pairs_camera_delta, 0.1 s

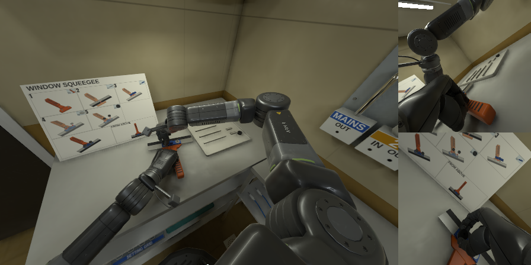R -163 44 627, -8 74 66, -61 -56 56, 16, tips 15 32 123, 24 62 124, 6 65 125, -10 40 61, -21 40 55. L -95 120 559, 15 21 97, -32 93 -16, 0, tips 21 -44 80, 17 -51 125, 6 -44 74, -10 -40 66, -22 -39 60. Base. Head -39 36. Camera 1301, 8 -74 -67

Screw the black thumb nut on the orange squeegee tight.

R: position x=+0 y=-1 z=+0 rotation rx=-1.6 ry=+19.6 rz=+17.7 grip=-15 thumb thumb_x=+3 thumb_y=+28 thumb_z=-12 index index_x=-2 index_y=-14 index_z=-5 middle middle_x=+0 middle_y=-16 middle_z=-7 ring ring_x=+0 ring_y=+0 ring_z=-3 little little_x=+0 little_y=+1 little_z=-2 | L: position x=-2 y=+6 z=+6 rotation rx=-0.8 ry=-0.5 rz=+0.0 thumb thumb_x=+1 thumb_y=+0 thumb_z=+0 index index_x=+0 index_y=+4 index_z=-2 middle middle_x=+0 middle_y=+0 middle_z=+1 ring ring_x=+0 ring_y=+0 ring_z=+0 little little_x=+0 little_y=+0 little_z=+0 | base forward=+0 left=+0 turn_left=+0.0
